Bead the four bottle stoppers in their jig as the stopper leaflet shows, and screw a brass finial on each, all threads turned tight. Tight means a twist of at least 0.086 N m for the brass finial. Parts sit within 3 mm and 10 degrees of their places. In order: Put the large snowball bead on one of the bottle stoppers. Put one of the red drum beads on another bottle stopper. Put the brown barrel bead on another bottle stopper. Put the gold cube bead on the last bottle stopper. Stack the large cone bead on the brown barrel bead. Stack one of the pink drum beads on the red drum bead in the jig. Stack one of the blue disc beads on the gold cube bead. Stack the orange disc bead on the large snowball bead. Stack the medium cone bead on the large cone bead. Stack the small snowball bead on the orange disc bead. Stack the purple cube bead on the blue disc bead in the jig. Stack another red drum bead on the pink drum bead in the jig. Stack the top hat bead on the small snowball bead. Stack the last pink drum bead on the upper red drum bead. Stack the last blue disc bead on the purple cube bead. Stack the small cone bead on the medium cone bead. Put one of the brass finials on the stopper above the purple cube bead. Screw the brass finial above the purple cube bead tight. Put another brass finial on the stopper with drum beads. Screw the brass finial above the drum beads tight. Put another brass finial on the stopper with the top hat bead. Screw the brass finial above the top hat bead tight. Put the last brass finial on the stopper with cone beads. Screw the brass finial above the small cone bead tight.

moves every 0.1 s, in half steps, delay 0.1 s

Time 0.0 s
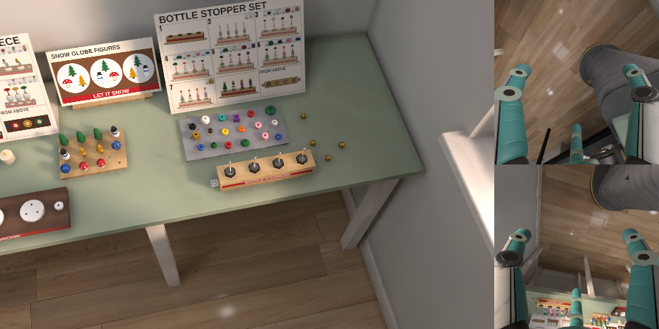C562 R555748246500600500400500507142t500418647i571541647m429541647e602714200 L459755224500600500600500493142t500582647i571459647m429459647e393717217

R500498498 L500498498
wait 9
R500492496 L500492496
R500480496e496484504 L500480496e500484502
R498462496e496466504 L500462496e500466502
R498442498e496446502 L500444498e500448500
R498430498e494436503 L500432498e502438498
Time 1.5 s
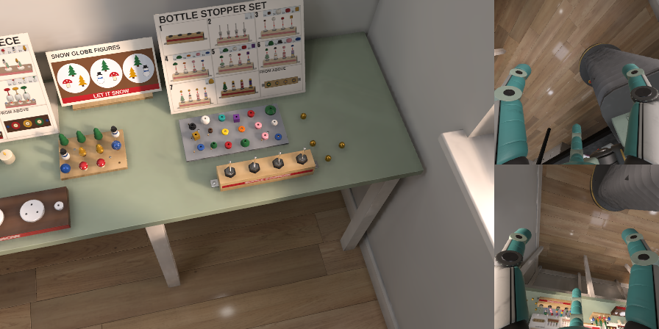C562 R555746246500600500400500507142t500418647i571541647m429541647e602712200 L459753224500600500600500493142t500582647i571459647m429459647e393715217

R500432498e494438503 L498432498e502438498
R500438498e496442502 L498436498e502442500
R500442498e496446504 L500442498e500446502
R500446498e498448504 L500446498e500448502
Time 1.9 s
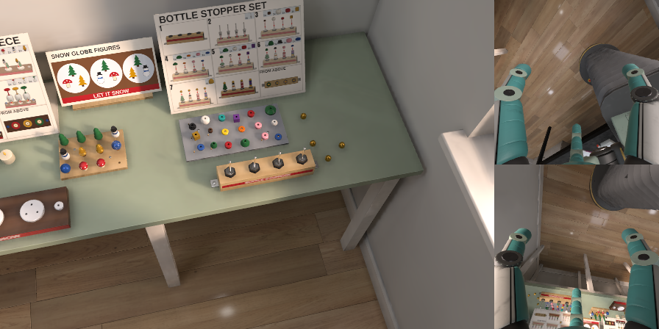C562 R555735246500600500400500507142t500418647i571541647m429541647e601702200 L459743224500600500600500493142t500582647i571459647m429459647e393704216

R500454498e503456506 L500456498e499456506
Re503472506 L500472496
hold
hold
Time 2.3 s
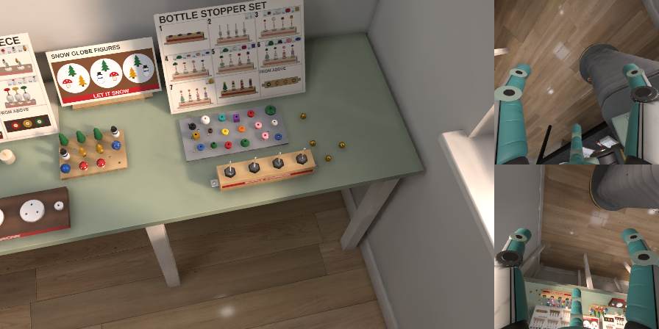C562 R555728246500600500400500507142t500418647i571541647m429541647e602694200 L459735224500600500600500493142t500582647i571459647m429459647e393697217

hold
hold
hold
hold
B502500500
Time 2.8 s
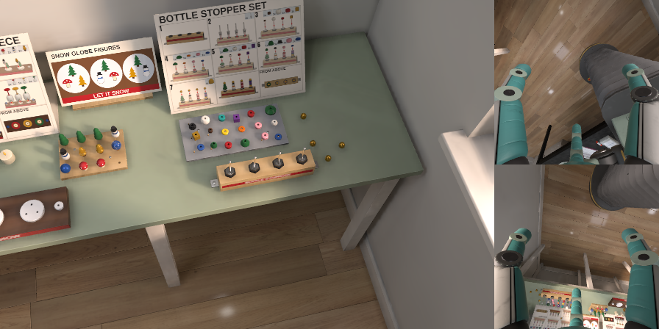C562 R555728246500600500400500507142t500418647i571541647m429541647e602694200 L459735224500600500600500493142t500582647i571459647m429459647e393696217

B506500501
B510500503
B514501504
B518501504
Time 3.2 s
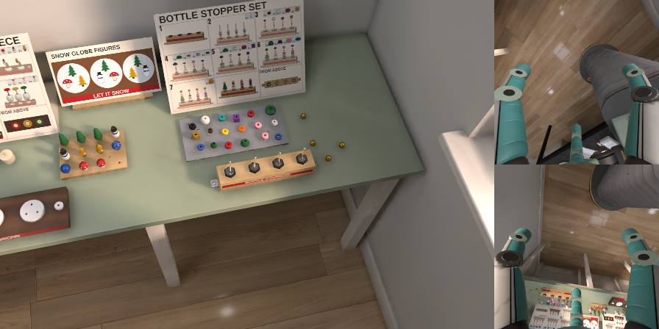C562 R555727249500600500400500506142t500418647i571541647m429541647e602694203 L459735226500600500600500494142t500582647i571459647m429459647e393696219

B523501505
L498498498 B526501506
B530501507
B534501508
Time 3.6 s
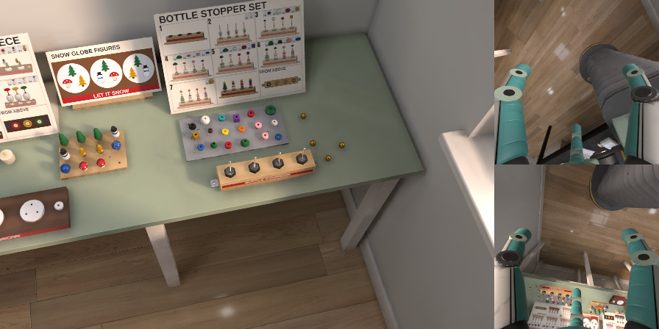C562 R553728260500600500400500505142t500418647i571541647m429541647e601694213 L458735236500600500600500495142t500582647i571459647m429459647e392696226

B538501509
B540502509
B543502510
B546502511
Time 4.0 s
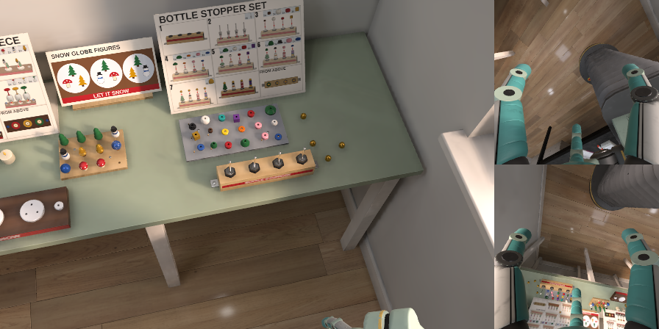C562 R551728277500600500400500502142t500418647i571541647m429541647e599694230 L456735251500600500600500498142t500582647i571459647m429459647e390696239

B549502512
B552502512
B554503512
B555503513
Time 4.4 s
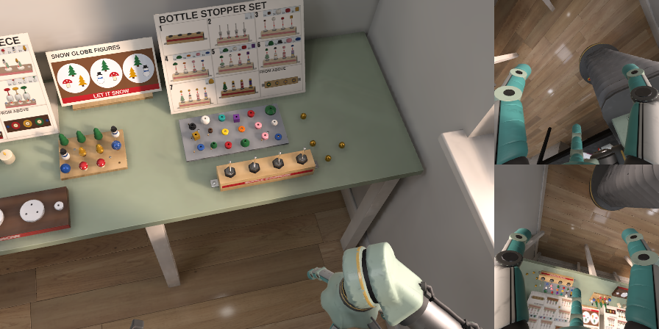C562 R546727299500600500400500499142t500418647i571541647m429541647e596694254 L452735270500600500600500501142t500582647i571459647m429459647e387696255

B556503513
B558502514
B559502514
B560503514
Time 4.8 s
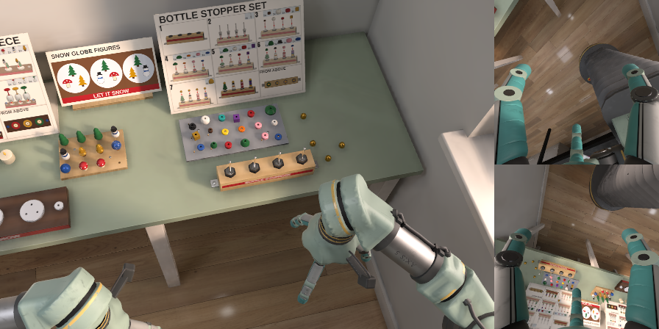C562 R540727325500600500400500495142t500418647i571541647m429541647e592694281 L447735291500600500600500505142t500582647i571459647m429459647e383696274

R500498498 B560503513
B560503514
B560503514
B560503514
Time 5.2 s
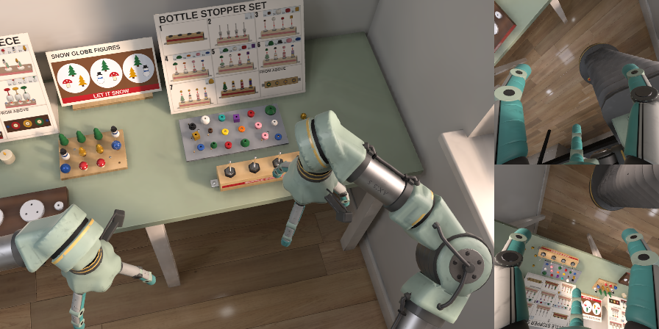C562 R533728352500600500400500491142t500418647i571541647m429541647e587694309 L441735315500600500600500509142t500582647i571459647m429459647e378696294

B558502513
B557502513
B556503513
B554503513
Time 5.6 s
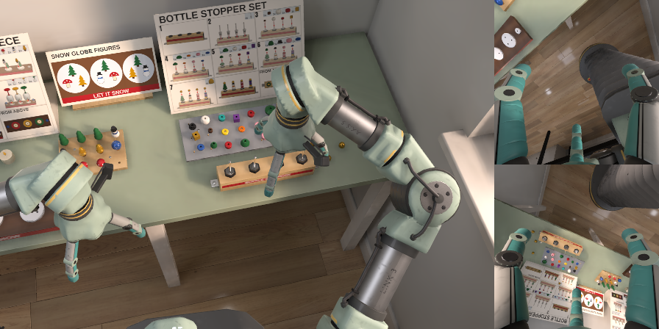C562 R525728377500600500401500487142t500418647i571541647m429541647e580694337 L435735336500600500599500513142t500582647i571459647m429459647e372696314

B551502512
B549502512
B547502511
B545502510
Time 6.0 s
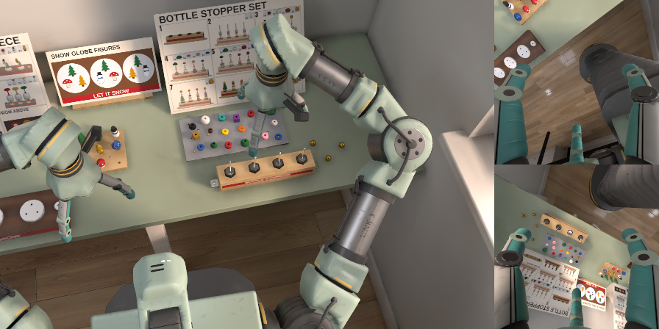C562 R516728399500600500401500484142t500418647i571541647m429541647e573694361 L428735355500600500599500516142t500582647i571459647m429459647e366696331

B542502509
B538502509
B534501508
B531501508
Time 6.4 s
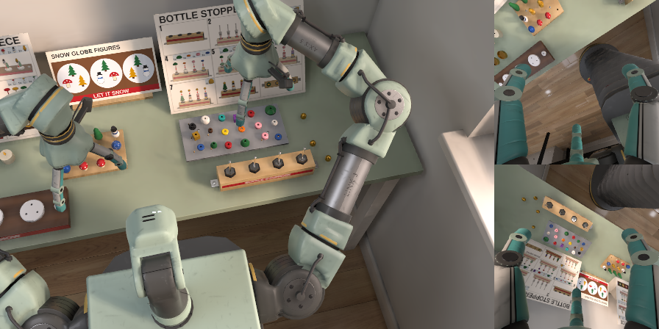C562 R510728417500600500402500481142t500418647i571541647m429541647e567694381 L422735371500600500598500519142t500582647i571459647m429459647e361696345

B527501507
B523501505
B519501504
B515501503
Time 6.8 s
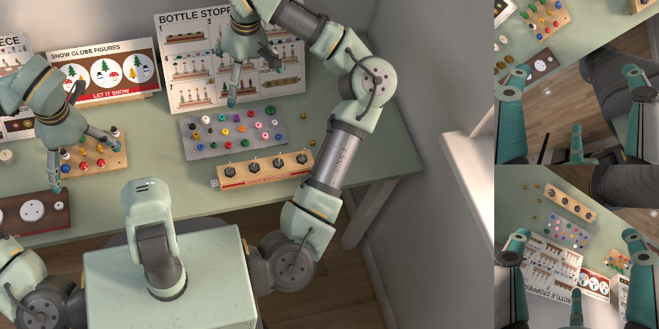C562 R505728427500600500402500479142t500418647i571541647m429541647e563694394 L419735380500600500598500521142t500582647i571459647m429459647e357696354

B511500503
B507500502
hold
hold
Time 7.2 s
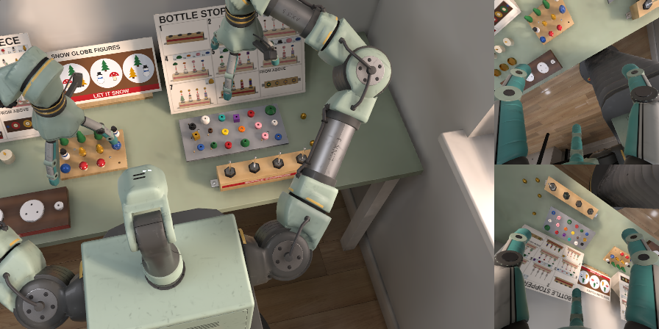C562 R503728432500600500402500479142t500418647i571541647m429541647e561694399 L417735384500600500598500521142t500582647i571459647m429459647e355696358

hold
hold
hold
R498502500t500501500i499500500m501500500
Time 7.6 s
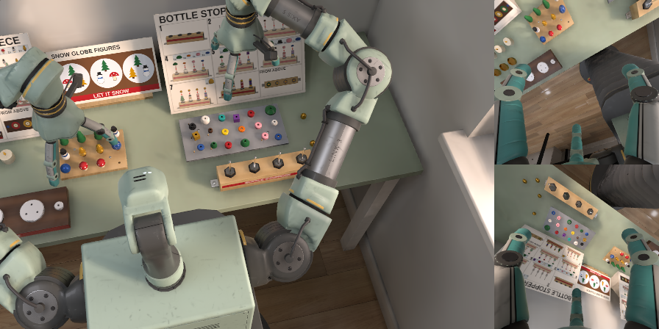C562 R503727431500600500402500479142t500418647i571541647m429541647e561694400 L417735383500600500598500521142t500582647i571459647m429459647e355696358

R494520505500498500500t500509500i492496500m508496500
R489540509500494500500t500512500i490494500m510494500
R483560515500492500500t500511500i491494500m509494500
R480570522502492500500t500507499i491495499m509495499
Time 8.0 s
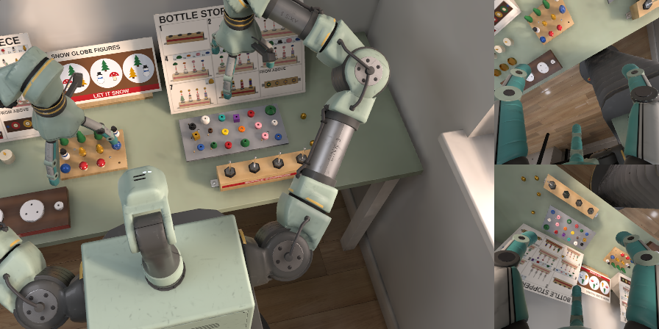C562 R502731432500600500403500477127t500429647i562536647m438536647e560695401 L417735383500600500598500521142t500582647i571459647m429459647e355696358

R480576524502492500500t500506500i491495500m509495500
R478576524502490500500t500505500i491495500m509495500
R480576522500490500500t500506500i490494500m510494500
R478576520500490500500t500507500i490494500m510494500
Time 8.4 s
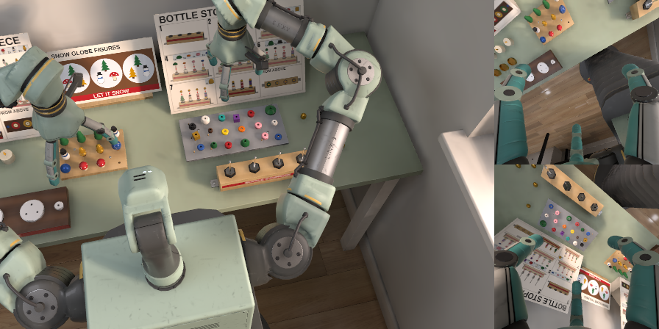C562 R499744437500600500404500472105t500437647i551530647m449530647e559703405 L417735383500600500598500521142t500582647i571459647m429459647e355696358

R480576520500492500500t500508500i490494500m510494500
R478576522500490500500t500508500i490494497m510494497
R478576522500490500500t500508500i490494493m510494493
R478576524500490502500t500508500i490494489m510494489
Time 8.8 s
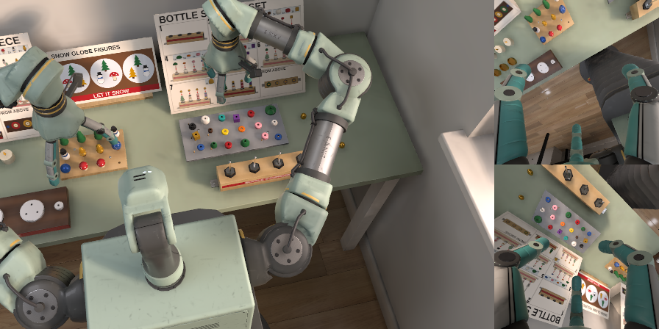C562 R495756440501600500406500467078t500447647i538522645m462522645e557711409 L417735383500600500598500521142t500582647i571459647m429459647e355696358

R480576522500492502500t500509499i490494489m510494489
R480576522502492502500t500512493i490494493m510494493
R480576522502492500500t500512490i492495497m508495497
R480576522502490500500t500512488i497499499m503499499
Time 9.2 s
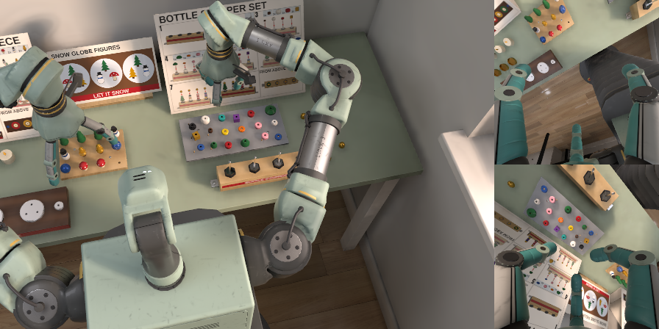C562 R492769444500600500407500463049t500460642i525514633m475514633e554719412 L417735383500600500598500521142t500582647i571459647m429459647e355696358

R480576522500490500500t500511492i497499499m503499499
R480574522500490500500t500508496
R478574522500490500500t500505500i500499500m500499500
R478576524502492500500t500498502i493496496m507496496
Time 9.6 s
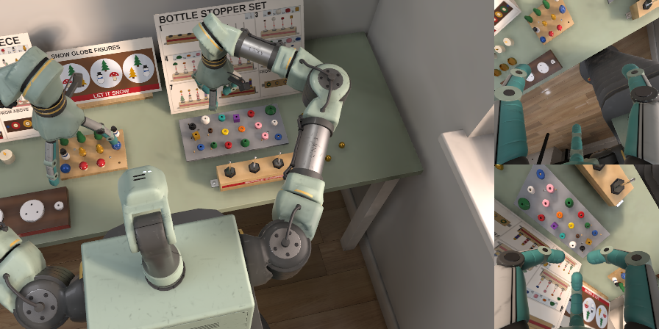C562 R488782448500600500410500457035t500473633i522513632m478513632e550726414 L417735383500600500598500521142t500582647i571459647m429459647e355696358

R480576522502492500500t500493502i500499500m500499500
R480576522502492500500t500503498i500500501m500500501
R480574522500490500500t500505498i503502502m497502502
R480576522500490500500
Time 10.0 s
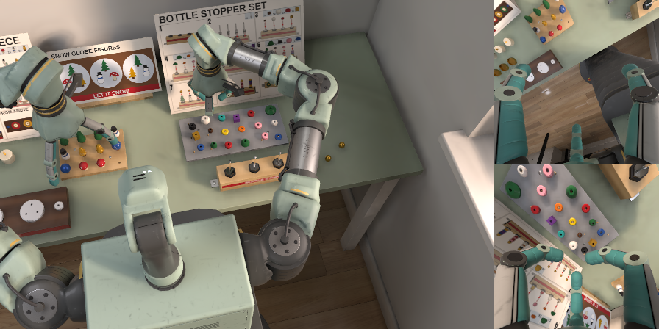C562 R485794452500600500412500453033t500472633i520511632m480511632e546734416 L417735383500600500598500521142t500582647i571459647m429459647e355696358

R480576522500490502500
R480576522502492502500
R480572522502492502500
R482564520502492500500
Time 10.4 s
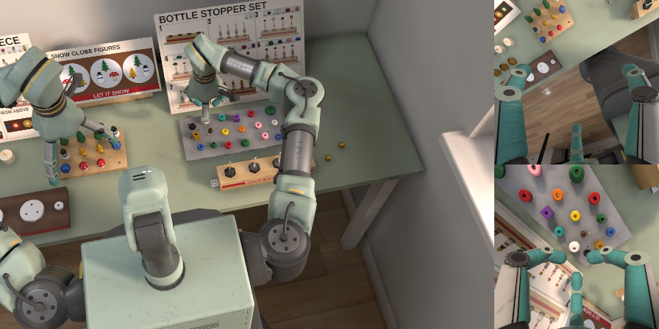C562 R481807456500600500414500449033t500475633i521512633m479512633e540741417 L417735383500600500598500521142t500582647i571459647m429459647e355696358

R487544513
hold
hold
hold
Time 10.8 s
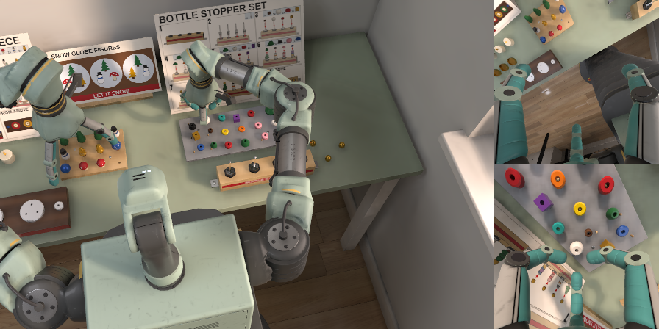C562 R479814459500600500416500446033t500475633i521512633m479512633e536746417 L417735383500600500598500521142t500582647i571459647m429459647e355696358

hold
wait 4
R502494496
hold
hold
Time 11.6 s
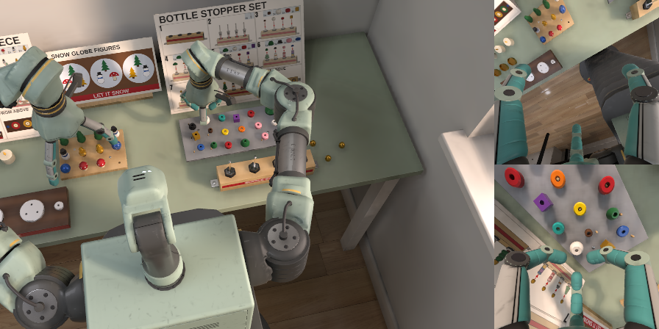C562 R479814459500600500416500446033t500475633i521512633m479512633e536747417 L417735383500600500598500521142t500582647i571459647m429459647e355696358

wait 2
R502510498
R502524496
R504536496
R504540496
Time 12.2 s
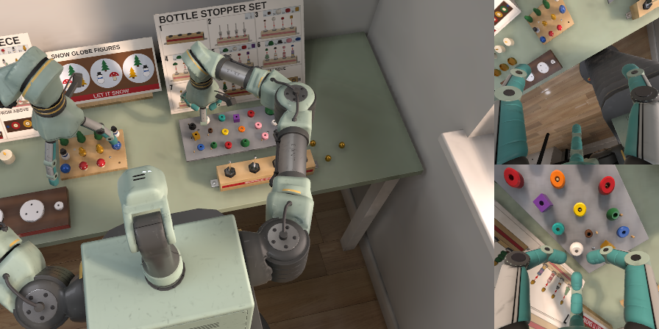C562 R479816458500600500416500446033t500475633i521512633m479512633e536747417 L417735383500600500598500521142t500582647i571459647m429459647e355696358

R502540498
R502538496
R500526498
hold
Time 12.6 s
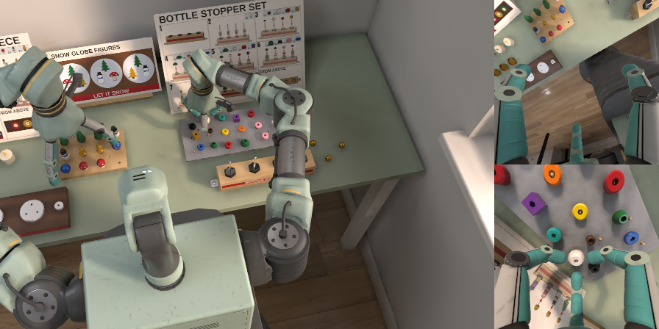C562 R479822458500600500416500446033t500475633i521512633m479512633e535751416 L417735383500600500598500521142t500582647i571459647m429459647e355696358

hold
Rt500504500i496498500m504498500
R502498496t500505500
Rt500505500i496497500m504497500
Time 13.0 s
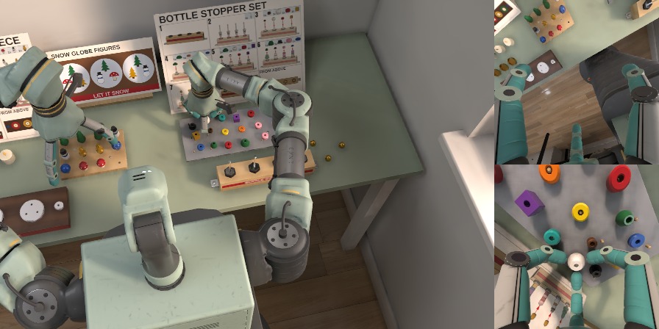C562 R479825458500600500416500446032t500476633i521512633m479512633e535753416 L417735383500600500598500521142t500582647i571459647m429459647e355696358

Rt500504500i496497500m504497500
Rt500503500i496497500m504497500
Rt500503500i495498500m505498500
Rt500500499i498499498m502499498
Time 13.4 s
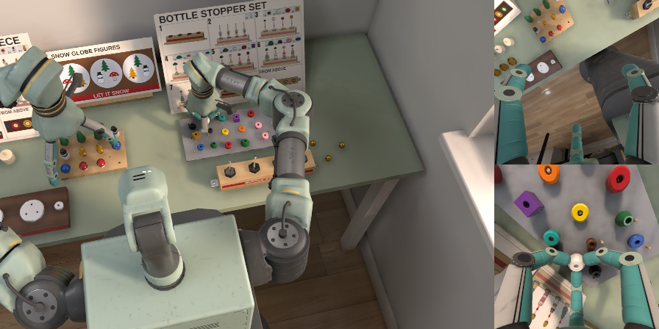C562 R479825458500600500416500446020t500482633i516509633m484509633e535753416 L417735383500600500598500521142t500582647i571459647m429459647e355696358

Rt500502497i496498496m505497496
Rt500504496i493496494m507496494
hold
R500496498t500504498i493496496
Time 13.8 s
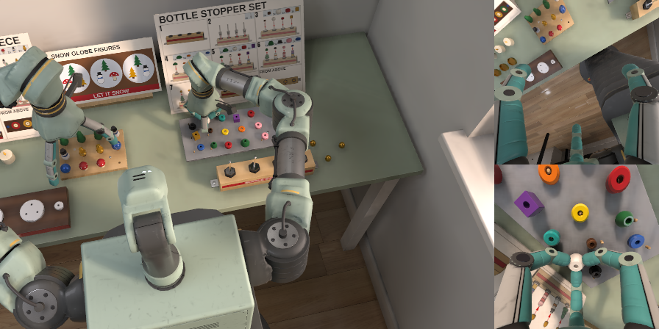C562 R479825458500600500416500446020t500481632i516509632m484508633e535753416 L417735383500600500598500521142t500582647i571459647m429459647e355696358

hold
hold
R500486498
R503474494
